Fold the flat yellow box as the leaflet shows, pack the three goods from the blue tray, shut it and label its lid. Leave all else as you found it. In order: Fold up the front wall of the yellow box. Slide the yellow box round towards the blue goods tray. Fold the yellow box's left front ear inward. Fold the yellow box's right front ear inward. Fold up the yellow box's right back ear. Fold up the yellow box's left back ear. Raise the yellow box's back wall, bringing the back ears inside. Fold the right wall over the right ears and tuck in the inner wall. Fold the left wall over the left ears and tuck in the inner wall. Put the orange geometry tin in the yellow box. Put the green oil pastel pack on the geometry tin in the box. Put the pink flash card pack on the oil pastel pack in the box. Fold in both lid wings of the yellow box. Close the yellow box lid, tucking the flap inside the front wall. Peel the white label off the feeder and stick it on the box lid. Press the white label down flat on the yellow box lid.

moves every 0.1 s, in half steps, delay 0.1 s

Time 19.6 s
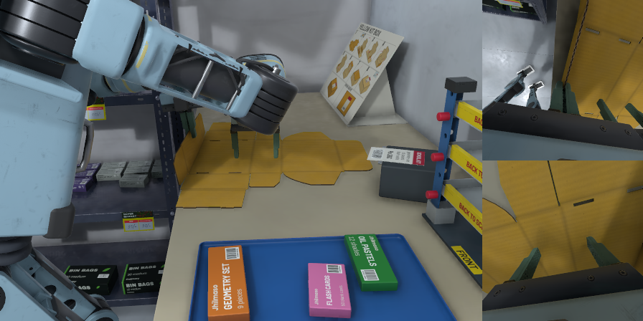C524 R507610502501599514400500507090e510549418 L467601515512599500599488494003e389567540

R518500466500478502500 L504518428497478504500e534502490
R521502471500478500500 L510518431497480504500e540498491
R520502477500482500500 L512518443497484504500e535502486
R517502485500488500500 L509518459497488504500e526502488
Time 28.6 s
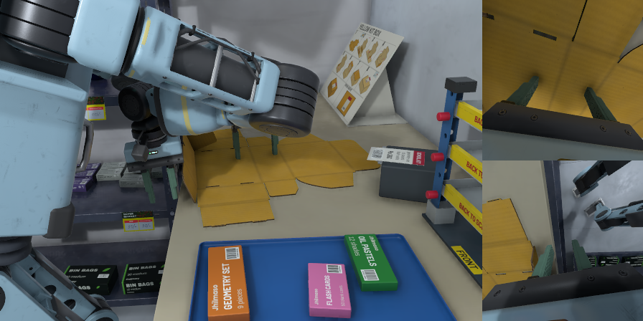C524 R457610448506600501402506481036e518547405 L510613510503599487598500519090e431556525

hold
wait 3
R502498502
hold
hold
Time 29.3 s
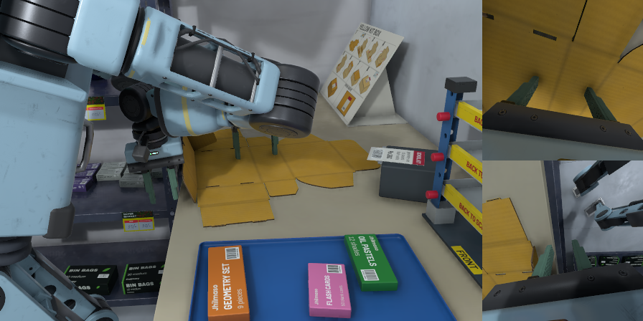C524 R457610448506600502402506481036e518547405 L510613510503599487598500519090e431556525

R502500502
hold
R503498505498502500510
R515490517498508500500
R529482531500512498523
R545478536502508486500e507472519
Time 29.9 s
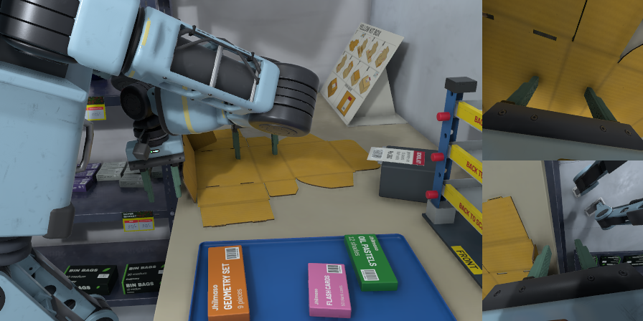C524 R458609450506600501402506483046e518546406 L510613510503599487598500519090e431556525

R551478535504502476512e503466531
R541482533503500472500
R531486536502500474500
R522490538504500476500
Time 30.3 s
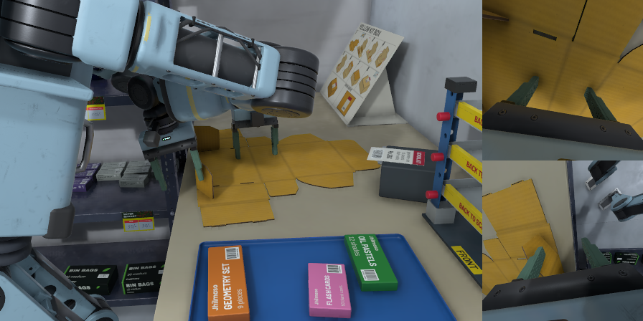C524 R467604457521598502403521487071e518541411 L510613510503599487598500519090e431556525

R518490539504500478500
R509494542502500486500
R500498547501500494483
R500498547
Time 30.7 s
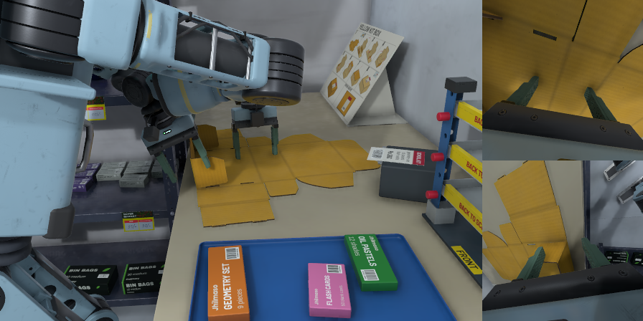C524 R471603466535594504407535488071e514539420 L510613510503599487598500519090e431556525

R503498541500498502467
R504502535498498514500
R503504529497500528473
R504504523496500536500
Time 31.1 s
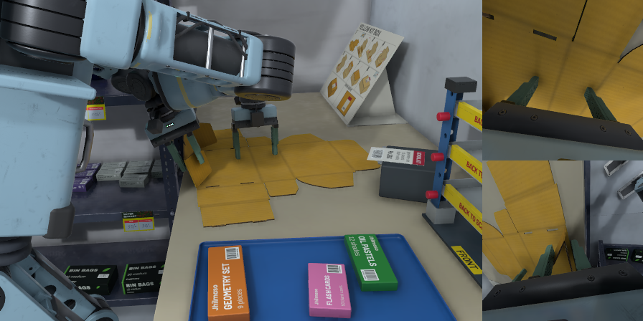C524 R471602475532595504406532487034e512538423 L510613510503599487598499519090e431556525

R505502517498500534489
R498502510499500520500
R491502505
hold
